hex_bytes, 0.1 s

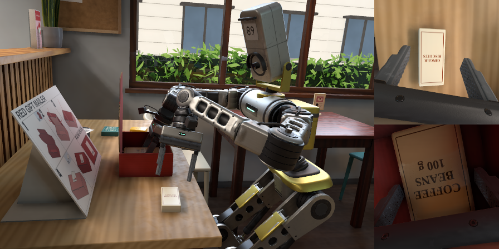R -134 399 1124, -43 90 -7, -17 0 99, 102. L -17 339 789, -16 90 -40, -99 -13 9, 73. Base. Camera 424, 1 25 97, 100 -5 0

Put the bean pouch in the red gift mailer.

87882771580080080012F800800800800800800561800800800
